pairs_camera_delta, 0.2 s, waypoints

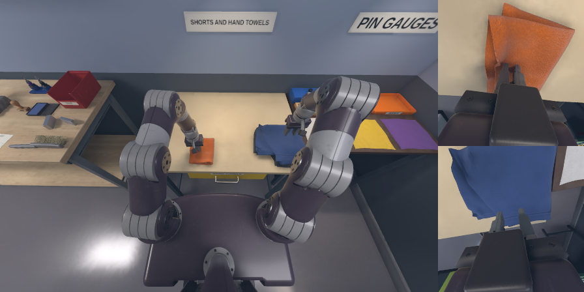R 375 -71 772, 5 46 89, 100 -3 -4, 33. L -127 20 886, 9 52 85, 100 -5 -7, 12. Base. Head 0 58. Camera 1592, 0 -53 -85

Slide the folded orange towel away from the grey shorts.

R: position x=+0 y=+0 z=+1 rotation rx=+0.0 ry=-0.6 rz=-0.4 | L: position x=-50 y=+0 z=+0 grip=+1 | head pan=+0.6 tilt=+0.0
